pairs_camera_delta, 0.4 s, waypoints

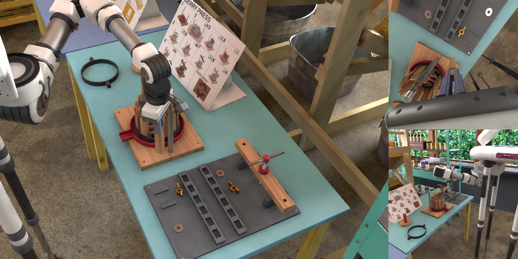R -104 -3 1280, -2 69 73, -36 67 -65, 6. Base. Camera 1135, 3 -69 -73

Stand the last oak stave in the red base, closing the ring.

position x=-31 y=-60 z=+83 rotation rx=+0.2 ry=-9.1 rz=-9.7 grip=-6 | base forward=-1 left=+0 turn_left=+0.0
